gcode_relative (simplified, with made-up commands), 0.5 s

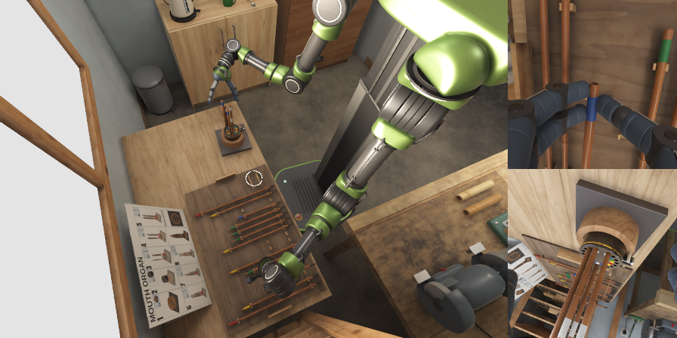R 464 -377 937, 18 66 -73, -90 -19 -39, 126, tips 0 -75 146, 12 74 147, -12 74 147. L 501 469 850, 8 24 -97, 7 -97 -23, 4, tips 0 11 145, 12 -10 146, -12 -10 147. Base. Camera 559 502 1911, -12 -43 -90, -96 28 0

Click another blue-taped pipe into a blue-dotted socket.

T1 G91 G1 X-0.1 Y-0.3 Z-0.1
T2 G91 G1 X-0.4 Y-102.8 Z63.7 A0.9 B-11.4 C-5.6 S0.0
